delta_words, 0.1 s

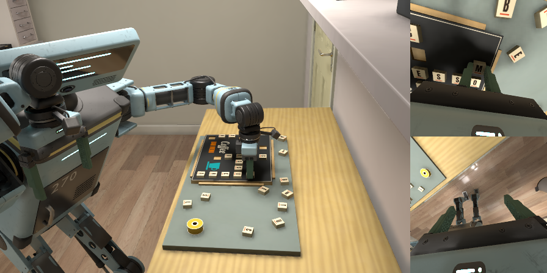R -306 370 618, 0 100 0, -47 0 -88, 110. L 104 658 1056, -1 100 -2, -14 -3 -99, 26. Base. Camera 1505, -3 44 90, 100 7 0

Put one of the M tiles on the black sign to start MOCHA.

R right 0 L down 3 tipaway 0 open 15 B500500500
